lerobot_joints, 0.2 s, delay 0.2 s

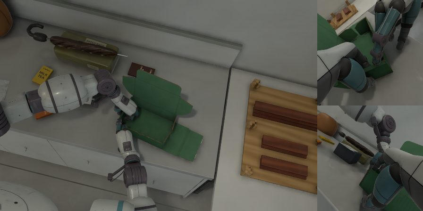R joints -17 14 -6 124 18 -23 -9, 483 -147 49, 58 16 -80, 77 23 60, 55, tips 19 12 152, 19 121 151, 8 55 93. L joints 63 16 -77 81 80 -64 -49, 583 -148 28, 1 9 -100, 24 97 9, 4, tips 20 -46 152, 29 -68 152, 7 -72 153. Torso joints 561. Base. Camera 31 -229 1342, 43 -5 -90, 7 -99 9
{"right_j1.pos": -16.9, "right_j2.pos": 13.7, "right_j3.pos": -6.0, "right_j4.pos": 124.4, "right_j5.pos": 17.9, "right_j6.pos": -23.3, "right_j7.pos": -8.7, "right_grip.pos": 46, "right_thumb_x.pos": 19.4, "right_thumb_y.pos": 12.3, "right_thumb_z.pos": 151.9, "right_index_x.pos": 19.2, "right_index_y.pos": 120.8, "right_index_z.pos": 151.2, "right_middle_x.pos": 8.4, "right_middle_y.pos": 54.5, "right_middle_z.pos": 93.0, "left_j1.pos": 63.3, "left_j2.pos": 16.3, "left_j3.pos": -77.4, "left_j4.pos": 80.7, "left_j5.pos": 80.3, "left_j6.pos": -63.5, "left_j7.pos": -48.5, "left_grip.pos": 3, "left_thumb_x.pos": 20.4, "left_thumb_y.pos": -46.0, "left_thumb_z.pos": 152.2, "left_index_x.pos": 29.1, "left_index_y.pos": -68.5, "left_index_z.pos": 152.4, "left_middle_x.pos": 6.5, "left_middle_y.pos": -71.8, "left_middle_z.pos": 152.6, "t1.pos": 560.6, "forward.pos": 0.0, "left.pos": 0.0, "turn_left.pos": 0.0}

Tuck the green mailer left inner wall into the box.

{"right_j1.pos": -15.0, "right_j2.pos": 12.6, "right_j3.pos": -5.8, "right_j4.pos": 123.6, "right_j5.pos": 16.9, "right_j6.pos": -29.6, "right_j7.pos": -8.3, "right_grip.pos": 32, "right_thumb_x.pos": 20.0, "right_thumb_y.pos": 12.4, "right_thumb_z.pos": 151.9, "right_index_x.pos": 25.2, "right_index_y.pos": 71.5, "right_index_z.pos": 149.1, "right_middle_x.pos": 9.2, "right_middle_y.pos": 54.5, "right_middle_z.pos": 93.1, "left_j1.pos": 63.7, "left_j2.pos": 16.2, "left_j3.pos": -77.3, "left_j4.pos": 81.0, "left_j5.pos": 80.1, "left_j6.pos": -63.7, "left_j7.pos": -48.0, "left_grip.pos": 0, "left_thumb_x.pos": 31.5, "left_thumb_y.pos": -76.1, "left_thumb_z.pos": 139.1, "left_index_x.pos": 29.0, "left_index_y.pos": -50.0, "left_index_z.pos": 143.6, "left_middle_x.pos": 6.2, "left_middle_y.pos": -63.4, "left_middle_z.pos": 149.3, "t1.pos": 558.9, "forward.pos": -0.1, "left.pos": 0.0, "turn_left.pos": 0.0}
